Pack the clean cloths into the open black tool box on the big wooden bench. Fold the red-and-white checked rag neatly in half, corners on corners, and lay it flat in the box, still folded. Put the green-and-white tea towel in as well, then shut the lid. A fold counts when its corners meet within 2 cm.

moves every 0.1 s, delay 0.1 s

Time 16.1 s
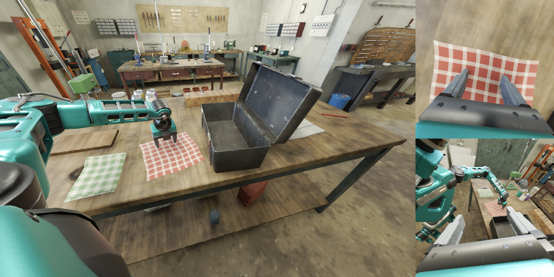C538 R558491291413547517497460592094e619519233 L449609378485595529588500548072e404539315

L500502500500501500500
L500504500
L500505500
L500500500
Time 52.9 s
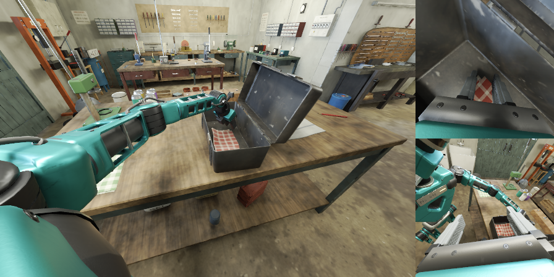C538 R558491291413547517497460592094e619519233 L531601406540583539570500429035e459549331

hold
L499506501
L498511502
L499512501
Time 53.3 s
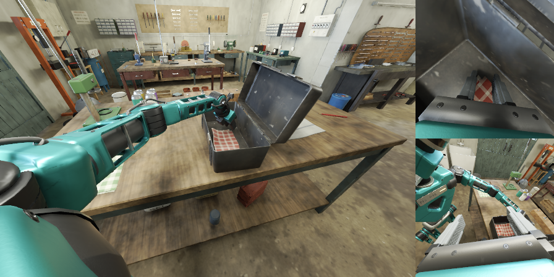C538 R558491291413547517497460592094e619519233 L531603407540583540570500429035e460549331

L499510501
L500509501
L500507500
L500504500
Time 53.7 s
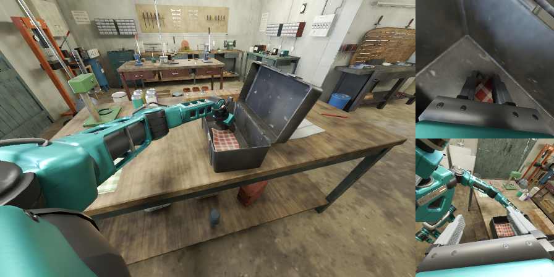C538 R558491291413547517497461592094e619519233 L531607407540583539570500429035e461551330

hold
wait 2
L500503500499499500500
L500504500499499501500
hold
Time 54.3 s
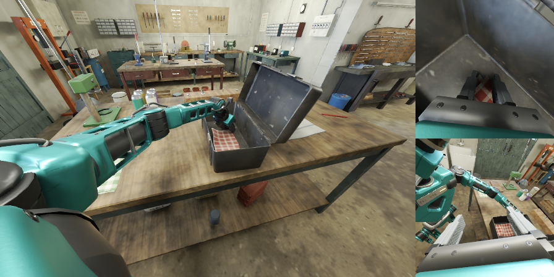C538 R558491291413547517497460592094e619519233 L531607407540583539571499429035e462551330

L500505500
hold
L500505500500500500494
L499505501500498500500
L498505502499495501493
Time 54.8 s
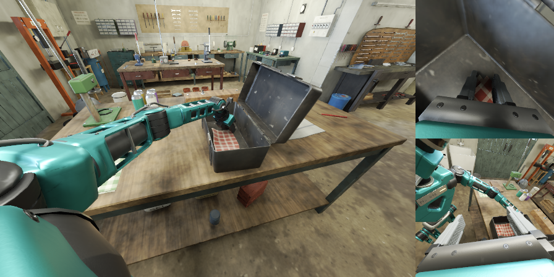C538 R558491291413547517497460592094e619519233 L531608407540583539571500429032e462551330

L497506503499493501500
L497506503500493501497
L496506503500492501500
L496506503500491501500
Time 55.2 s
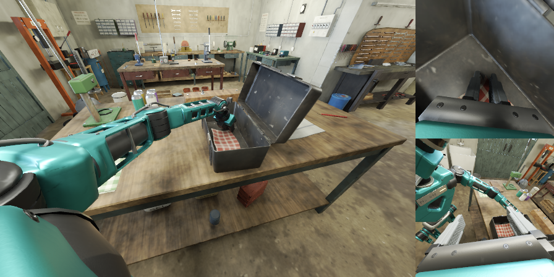C538 R558491291413547517497460592094e619519233 L531608408536583543578499437022e463551330

hold
hold
L498506501499499501500
hold
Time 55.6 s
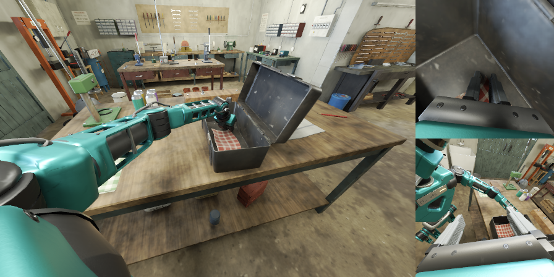C538 R558491291413547517497460592094e619519233 L530608409533583545581499442022e463551330

hold
hold
L498494499
L497486497
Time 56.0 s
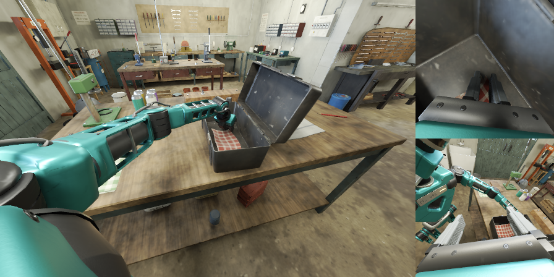C538 R558491291413547517497460592094e619519233 L530607409533583545582499442022e462550331

L497477494501500500503
L496472490500501501513
L495475486498506503500
L495480483497512506525
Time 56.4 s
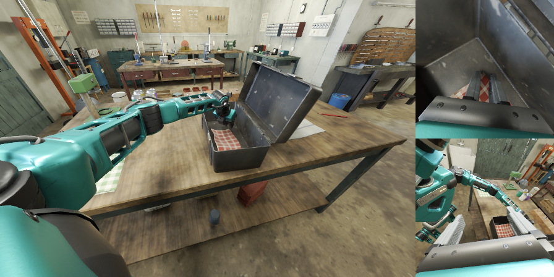C538 R558491291413547517497460592094e619519233 L529599406532583545581500442023e457547332

L494483479496514507500
L494483477496515507520
L493485476496516507500
L492485476495516507517
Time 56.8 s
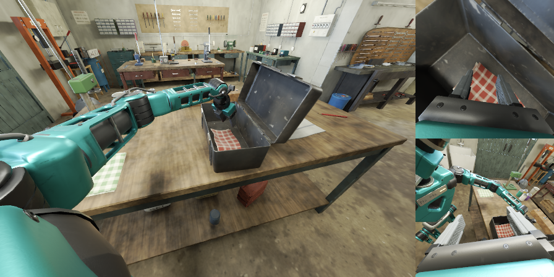C538 R558491291413547517497460592094e619519233 L526589395532589533565504425060e449541332

L492485475495515508500
L492484476496515508516
L493485476496515507500
L492485477495515507512
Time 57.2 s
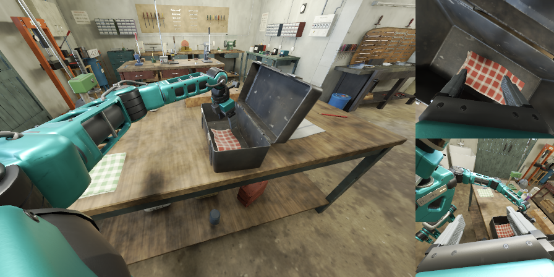C538 R558491291413547517497460592094e619519233 L523583386528594521548506412082e447538333

L493487479496513507500
L495489483497510505500
L497494491498506503500
hold
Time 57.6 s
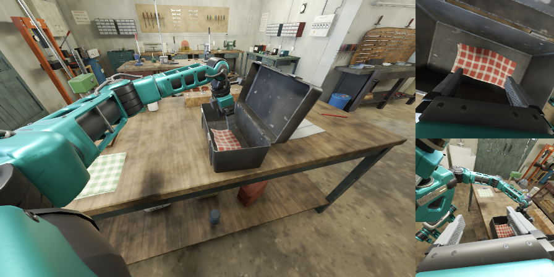C538 R558491291413547517497460592094e619519233 L519577376522597510528504404094e445535333

hold
hold
hold
L492494500
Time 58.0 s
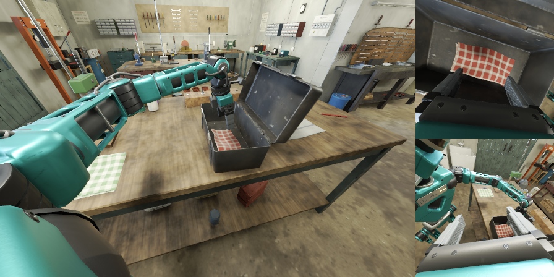C538 R558491291413547517497460592094e619519233 L519577376521597510527504404094e446535333

L483486501501499500500
L472476503501499499500
L465471502501499499500
L459470502502498499500
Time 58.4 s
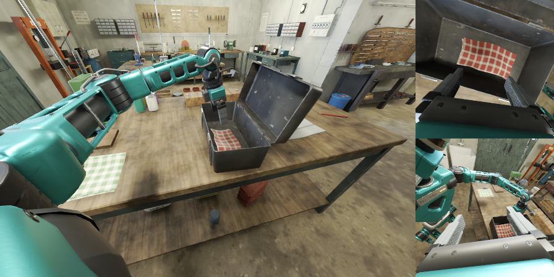C538 R558491291413547517497460592094e619519233 L510569377522597511529505404094e439532332

L456472501502498499500
L453480497
L450488494500500501497
L448498491500500502500
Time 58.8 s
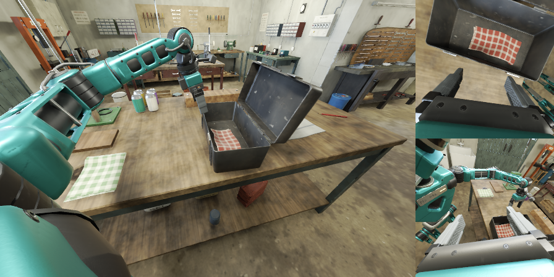C538 R558491291413547517497461592094e619519233 L487558376522596514530507405094e420529325

L448506488499500502496
L449510487499500502500
L450510487499500502500
L450510487499500502500
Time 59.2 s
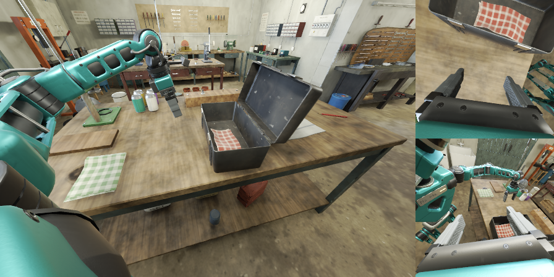C538 R558491291413547517497461592094e619519233 L464562370520597514530507405090e403530314

L449510487499501502497
L449510487
L449510487499500502500
L449510487
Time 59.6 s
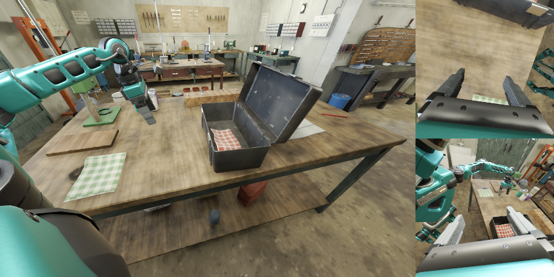C538 R558491291413547517497461592094e619519233 L444566365518598513529507405087e393530303

L449510487499500502496
L449510487e483499469
L449510487499500502500
L450510487
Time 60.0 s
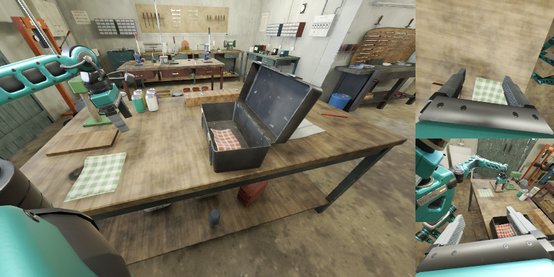C538 R558491291413547517497461592094e619519233 L419570358515598512529507405083e382529284

L450510487499500502500
L451509487500501503500
L454509488500501502497
L465507491
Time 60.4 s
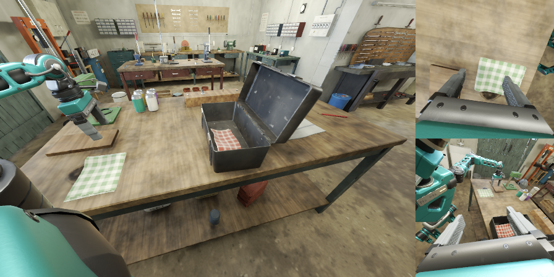C538 R558491291413547517497460592094e619519233 L400574353513599511528507404083e380527276

L477504495500500501500
L489502497e499503497
L497501499
hold
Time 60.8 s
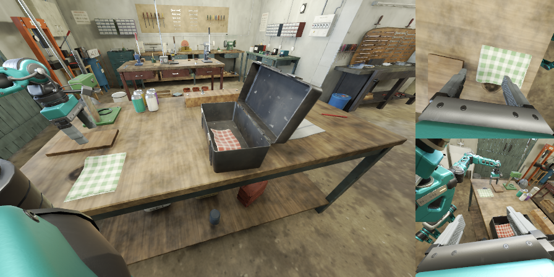C538 R558491291413547517497460592094e619519233 L391576350512599511528507404080e379528271

hold
hold
L500500500
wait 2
L500508500
L500518501
